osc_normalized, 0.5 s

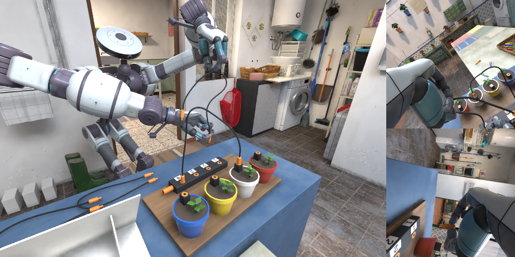R 858 -153 140, 89 10 -44, -7 99 8, 0, tips 24 44 132, 28 69 134, 9 55 80. L 851 -141 382, 17 -5 -98, -93 34 -17, 0, tips 24 -48 134, 28 -64 136, 9 -56 79. Base. Camera 1166 -745 455, -51 76 -39, 83 56 0

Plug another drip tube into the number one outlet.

[0.297, -0.056, -0.284, 0.040, 0.027, -0.284, 0.99, 0.000, 0.000, 0.000, 0.000, 0.000, 0.000, 0.000, 0.000, 0.000, 0.297, -0.062, -0.331, 0.000, 0.000, 0.000, 0.99, 0.000, 0.000, 0.000, 0.000, 0.000, 0.000, 0.000, 0.000, 0.000, 0.000, 0.000, 0.000]
